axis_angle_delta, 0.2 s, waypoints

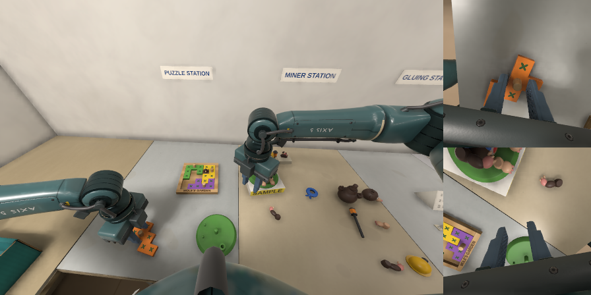R 400 -108 121, 1 -1 -100, -74 -67 0, 30. L 315 229 27, 0 0 -100, 98 -19 0, 30. Base. Camera 116 -4 491, 79 -4 -62, -5 -100 0

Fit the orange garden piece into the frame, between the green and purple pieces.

right position: 0.0 0.0 0.0
left position: 0.0 0.0 -0.3; rotation: -0.24 -0.97 0.09 0.1
base: 0.0 0.0 0.0
